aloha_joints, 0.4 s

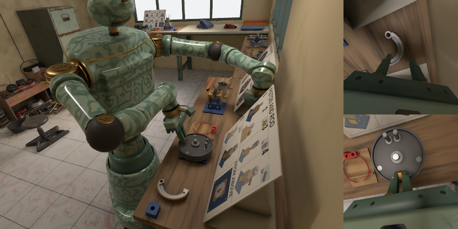R joints 92 22 -98 122 -152 101 59, 413 -29 60, 29 7 -95, 23 -97 -1, 9. L joints 92 32 -86 66 -130 104 71, 619 244 67, 0 0 -100, 93 -36 0, 50. Torso joints 264. Base. Camera 755 -541 582, -51 67 -54, 82 56 -8
[1.597, 0.552, -1.503, 1.149, -2.262, 1.810, 1.237, 0.45, 1.604, 0.378, -1.717, 2.134, -2.656, 1.770, 1.027, 0.08, 0.264, 0.000, 0.000, 0.000]

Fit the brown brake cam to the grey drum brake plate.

[1.597, 0.551, -1.504, 1.149, -2.262, 1.810, 1.237, 0.45, 1.608, 0.376, -1.715, 2.132, -2.653, 1.774, 1.025, 0.00, 0.264, 0.000, 0.000, 0.000]
